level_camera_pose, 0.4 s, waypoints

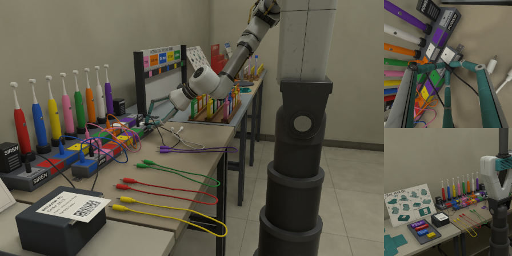R -170 347 1118, -74 63 23, 61 77 -18, 16, tips 0 -15 199, 14 4 198, -12 6 199. Base. Camera 391, 0 31 95, 100 1 0
R458587529426563523561577482016t500500500i500500500m500500500 B500500500

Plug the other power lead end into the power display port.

R457587529426563522561577482005t500506498i492499498m507497498
